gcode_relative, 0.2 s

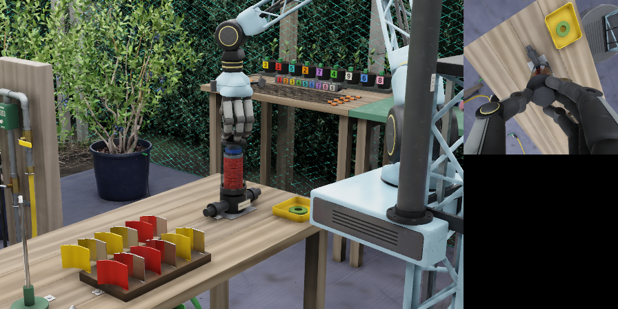R 670 15 245, -1 0 -100, -92 38 1, 39, tips 0 -26 175, 30 17 176, 0 36 179, -30 16 175. Camera -770 1302 745, 72 -64 -28, -66 -75 0

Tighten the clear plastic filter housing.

G91 G1 X-1.8 Y-2.4 Z-1.0 A0.0 B-0.1 C-21.4 S24.0
M100 (thumb) 0.0 1.7 -0.3
M100 (ring) 0.0 -1.2 -1.0
